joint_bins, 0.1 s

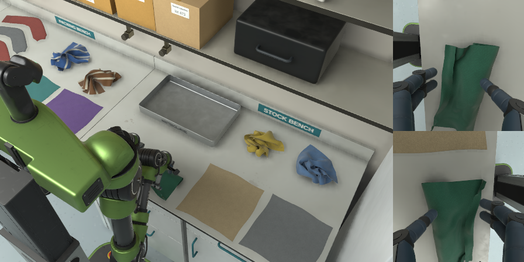R joints -22 -18 134 -13 -80 -160, 375 -127 61, -2 1 -100, -100 -1 2, 72, tips 0 -45 146, 12 43 147, -12 43 147. L joints -38 -9 127 -23 -86 -146, 381 36 61, -2 0 -100, 100 0 -2, 72, tips 0 46 145, 12 -44 147, -12 -44 147. Torso joints 696. Base. Camera -282 -729 1437, 53 35 -77, 54 -84 -1

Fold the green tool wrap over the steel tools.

129 133 123 128 128 127 149 128 128 128 128 128 128 128 128 128 130 132 124 129 129 126 150 128 128 128 128 128 128 128 128 128 128 128 128 128
